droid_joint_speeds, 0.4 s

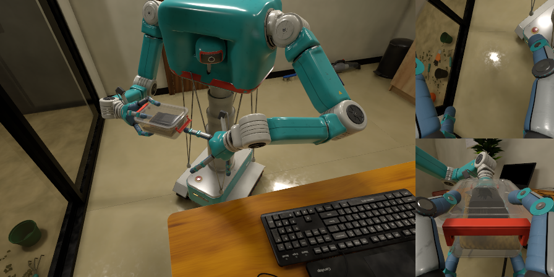R joints 24 9 -15 94 105 -69 66, 425 1 133, -5 99 11, 67 12 -74, 78, tips 0 -46 123, 46 0 123, 0 45 123, -45 0 123. L joints 29 52 -25 111 -88 74 -134, 412 188 58, 0 -69 -72, -100 -6 5, 126, tips 0 72 123, 96 0 109, 0 -73 123, -96 0 109. Torso joints 345. Camera 804 476 565, -60 -43 -67, -54 84 -4

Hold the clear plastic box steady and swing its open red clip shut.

[0.00, 0.00, 0.00, 0.00, 0.00, 0.00, 0.00, 0.50, 0.000, 0.000, 0.000, 0.000, 0.000, 0.000, 0.000, 0.000, 0.000, 0.000, 0.000, 0.000, 0.07, 0.05, 0.05, 0.05, 0.07, 0.05, 0.09, 0.00, 0.000, 0.000, 0.000, 0.000, 0.000, 0.000, 0.000, 0.000, 0.000, 0.000, 0.000, 0.000, 0.000]
